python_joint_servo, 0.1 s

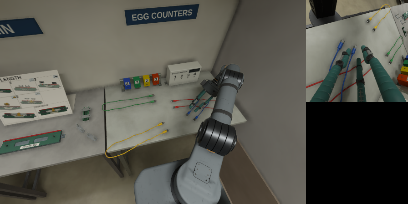R joints 43 -3 79 45 -15 114 -100, 502 -235 61, -19 66 -73, -20 70 68, 42. Torso joints 831. Base. Camera 14 151 809, 61 -14 -78, -23 -97 0
arm.servo_j([0.754, -0.054, 1.378, 0.792, -0.265, 1.995, -1.752])
arm.gripper.move(0.042)
torso.move(0.831)
base.move(0.000, 0.000, 0.000)

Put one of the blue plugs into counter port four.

arm.servo_j([0.746, -0.047, 1.390, 0.815, -0.232, 1.943, -1.731])
arm.gripper.move(0.030)
